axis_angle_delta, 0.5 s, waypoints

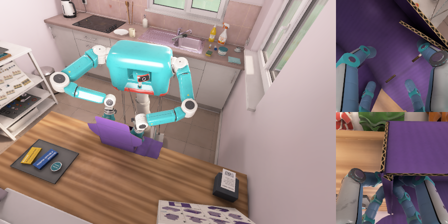R 394 -159 913, 42 -8 -91, 75 60 29, 11, tips 0 -16 119, 8 0 117, 0 8 118, -17 0 121. L 436 39 911, -5 -25 -97, -98 18 1, 93, tips 0 56 126, 40 0 126, 0 -50 128, -40 0 126. Base. Camera 1042 236 1840, -69 0 -72, -10 99 10

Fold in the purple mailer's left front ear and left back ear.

right position: 0.0 0.1 0.0; rotation: 0.37 0.07 0.93 0.2; gripper: 0.0; thumb: 0.0 1.4 -0.8; index: -1.7 0.0 -1.3; middle: 0.0 -1.9 -1.4; ring: 2.5 0.0 -1.7
left position: -0.1 -1.2 0.0; rotation: -1.00 -0.07 0.05 0.8; gripper: 10.4; thumb: 0.0 -0.1 -0.3; index: 1.1 0.0 -0.3; middle: 0.0 -1.1 -0.6; ring: -1.1 0.0 -0.3
base: 0.0 0.0 0.0
